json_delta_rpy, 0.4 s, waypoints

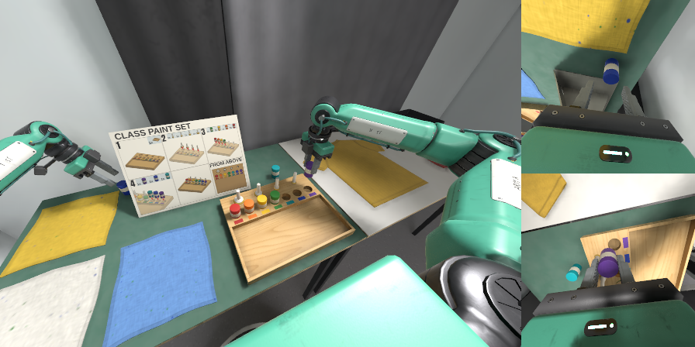R 516 -394 131, 2 0 -100, -100 0 -2, 34. L 785 291 95, 1 -41 -91, 100 1 1, 54. Base. Camera 133 -33 535, 69 -29 -66, -39 -92 0

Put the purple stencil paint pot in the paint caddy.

{"right": {"position": {"x": -17.1, "y": 1.4, "z": -47.9}, "rotation": {"roll": 0.1, "pitch": 0.5, "yaw": 0.0}, "grip": 0.29}, "left": {"position": {"x": 0.5, "y": -0.1, "z": -0.4}}, "base": {"forward": -0.1, "left": 0.0, "turn_left": 0.0}}
